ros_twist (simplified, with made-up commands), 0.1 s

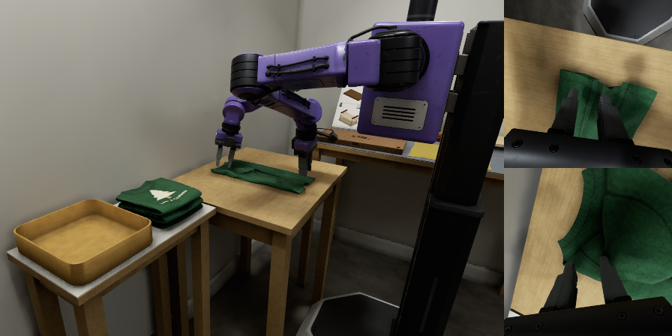R 625 -1 760, 15 11 -98, -78 -60 -18, 34. L 324 -68 778, 0 -18 -98, 0 98 -18, 30. Base. Camera -11 920 1149, 46 -82 -34, -87 -50 4

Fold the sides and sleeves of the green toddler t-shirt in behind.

right_twist: {linear: {x: -0.005, y: -0.001, z: 0.055}, angular: {x: 0.02, y: -0.04, z: 0.09}}
right_gripper: {position: 0.034}
left_twist: {linear: {x: 0.006, y: 0.005, z: 0.005}, angular: {x: 0.23, y: 0.00, z: 0.00}}
left_gripper: {position: 0.030}
cmd_vel: {linear: {x: 0.000, y: 0.000}, angular: {z: 0.00}}
